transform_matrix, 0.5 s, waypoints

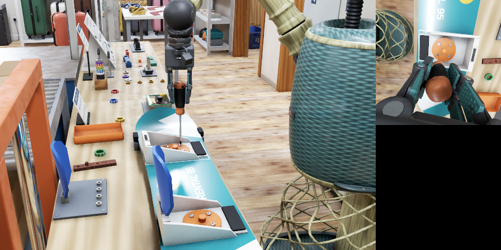R 565 89 219, 0 0 -100, 100 -2 0, 30. Base. Camera 570 1203 600, -2 -92 -39, -100 2 0
matrix: 0.024 1.000 0.000 0.565 1.000 -0.024 0.003 0.089 0.003 0.000 -1.000 0.219; gripper: 0.030
base: 0.000 0.000 0.000

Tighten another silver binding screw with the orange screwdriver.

matrix: -0.678 0.735 -0.005 0.564 0.735 0.678 -0.009 0.089 -0.003 -0.010 -1.000 0.226; gripper: 0.021
